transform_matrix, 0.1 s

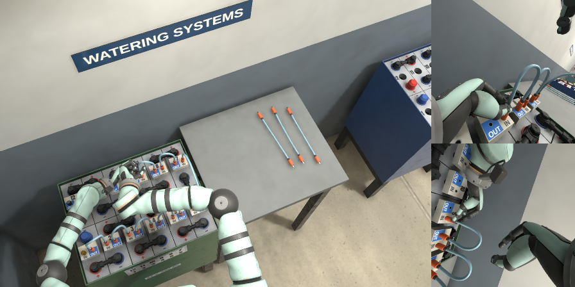R 616 11 1072, 55 -64 -54, 77 64 2, 9, tips 13 24 104, 13 55 105, 6 37 62. L 649 28 924, -15 -90 -40, -99 17 -1, 0, tips 14 -35 104, 14 -50 107, 6 -38 53. Base. Camera 13 -87 2394, 43 -12 -90, -23 -97 2
right matrix: -0.337 0.767 0.545 0.616 0.425 0.641 -0.639 0.011 -0.840 0.016 -0.542 1.072; gripper: 0.009; thumb: 0.013 0.024 0.104; index: 0.013 0.055 0.105; middle: 0.006 0.037 0.062
left matrix: -0.072 -0.986 -0.149 0.649 -0.395 0.166 -0.904 0.028 0.916 -0.006 -0.401 0.924; gripper: 0.000; thumb: 0.014 -0.035 0.104; index: 0.014 -0.050 0.107; middle: 0.006 -0.038 0.053
base: 0.000 0.000 0.000

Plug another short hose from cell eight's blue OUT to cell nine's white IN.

right matrix: -0.338 0.767 0.545 0.617 0.425 0.641 -0.640 0.011 -0.840 0.016 -0.542 1.071; thumb: 0.013 0.024 0.105; index: 0.013 0.055 0.106; middle: 0.006 0.036 0.062
left matrix: -0.067 -0.986 -0.154 0.648 -0.401 0.168 -0.901 0.028 0.914 0.001 -0.406 0.924; thumb: 0.020 -0.077 0.071; index: 0.025 0.000 0.068
